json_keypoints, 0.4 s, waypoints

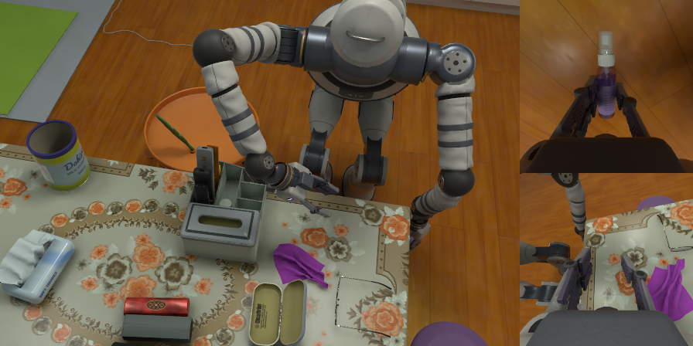R 427 -38 566, -17 70 -69, 97 -1 -25, 50. L 203 264 72, 0 0 -100, -65 -76 0, 28. Camera 1193 -57 1654, -60 -12 -79, -19 98 0
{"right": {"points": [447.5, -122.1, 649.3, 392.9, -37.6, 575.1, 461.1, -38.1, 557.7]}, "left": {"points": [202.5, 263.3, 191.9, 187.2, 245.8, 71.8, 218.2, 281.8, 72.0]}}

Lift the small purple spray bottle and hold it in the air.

{"right": {"points": [446.2, -122.2, 649.7, 392.8, -37.6, 574.7, 461.2, -38.3, 558.2]}, "left": {"points": [193.7, 280.0, 210.4, 186.8, 272.4, 90.4, 200.0, 287.5, 90.4]}}
